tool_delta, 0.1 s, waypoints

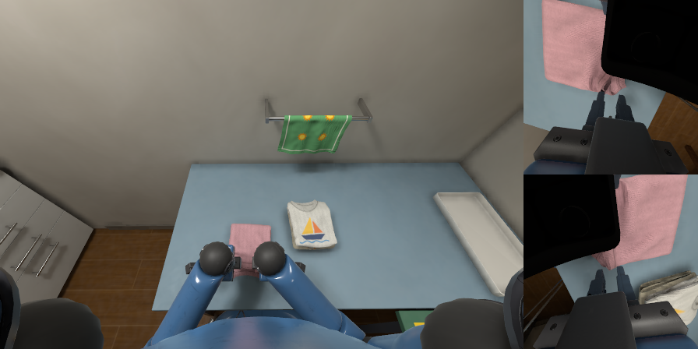R 19 721 184, 0 98 17, -1 -17 98, 24. L -107 721 184, 0 98 18, 0 18 -98, 24. Base. Head 0 52. Camera 801, 0 78 62, 100 0 0

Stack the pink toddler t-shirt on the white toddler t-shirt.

R499508502500500500512 L500492502501500500512 B500499500 E500501
